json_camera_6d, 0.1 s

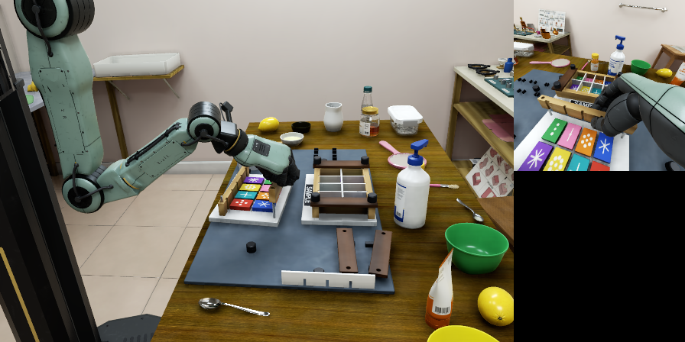R 55 16 1072, 20 58 79, 96 5 -28, 11, tips 19 41 148, 31 71 150, 8 71 150, -14 51 67. Base. Camera 577, -7 -90 -43
{"arm": {"position": [0.055, 0.016, 1.072], "rotation": [0.196, -0.817, 0.543, 0.959, 0.046, -0.278], "gripper": 0.011, "thumb": [0.019, 0.041, 0.148], "index": [0.031, 0.071, 0.150], "middle": [0.008, 0.071, 0.150], "ring": [-0.014, 0.051, 0.067]}, "base": [0.000, 0.000, 0.000]}

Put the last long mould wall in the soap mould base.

{"arm": {"position": [0.056, 0.027, 1.077], "rotation": [0.196, -0.817, 0.542, 0.959, 0.046, -0.279], "gripper": 0.000, "thumb": [0.020, 0.056, 0.144], "index": [0.030, 0.063, 0.147], "middle": [0.007, 0.065, 0.146], "ring": [-0.014, 0.051, 0.067]}, "base": [0.000, 0.000, 0.000]}
